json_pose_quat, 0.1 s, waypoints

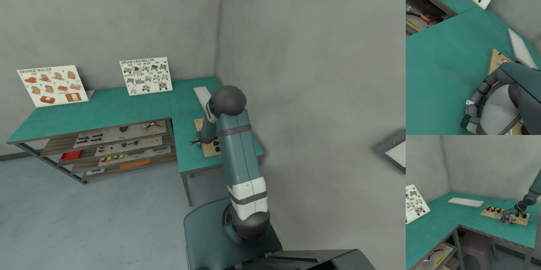R 580 42 -3, 4 12 -99, 99 -12 2, 0, tips 18 36 106, 19 54 108, 7 44 66. Base. Head -14 49. Camera 16 154 746, 64 -16 -75, -25 -97 0
{"arm": {"position": [0.580, 0.042, -0.003], "rotation": [0.032, -0.745, -0.664, -0.054], "gripper": 0.000, "thumb": [0.018, 0.036, 0.106], "index": [0.019, 0.054, 0.108], "middle": [0.007, 0.044, 0.066]}, "base": [0.000, 0.000, 0.000], "head": [-0.251, 0.855]}

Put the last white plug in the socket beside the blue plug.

{"arm": {"position": [0.581, 0.041, 0.007], "rotation": [0.027, -0.742, -0.668, -0.050], "thumb": [0.019, 0.041, 0.104], "index": [0.019, 0.049, 0.105], "middle": [0.007, 0.044, 0.064]}, "head": [-0.258, 0.856]}
